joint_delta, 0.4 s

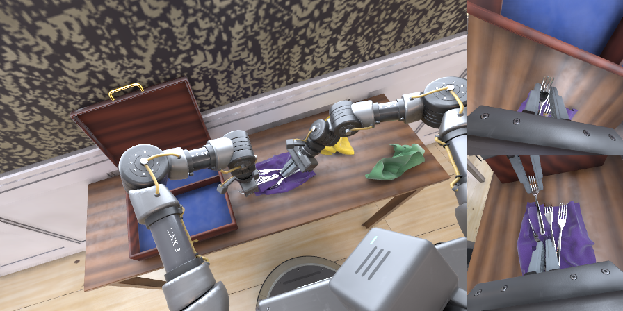R joints 90 27 -108 101 -36 12 69, 500 -21 29, -8 64 -77, 99 14 0, 5. L joints 104 17 -114 109 -67 6 99, 480 127 37, 1 0 -100, 99 14 1, 19. Torso joints 609. Base. Camera 128 145 883, 51 -1 -86, -26 -95 -15

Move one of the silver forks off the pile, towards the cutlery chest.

R502500501501499500502495 L511510488512510503499490 T498
